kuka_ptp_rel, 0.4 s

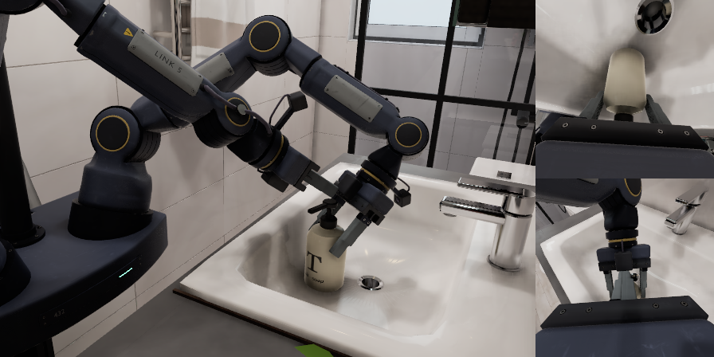R joints -55 47 -14 95 -44 -3 37, 489 235 186, 53 63 -57, 77 -64 0, 0. L joints 18 49 9 67 0 91 44, 492 239 90, -41 -49 -76, 77 -64 0, 70. Torso joints 479. Camera 743 -447 471, -45 82 -35, 87 49 3

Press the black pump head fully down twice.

R: PTP_REL {A1 -2.96, A2 3.64, A3 -5.26, A4 1.24, A5 2.93, A6 -5.44, A7 -0.09}
L: GRIP(61.9)
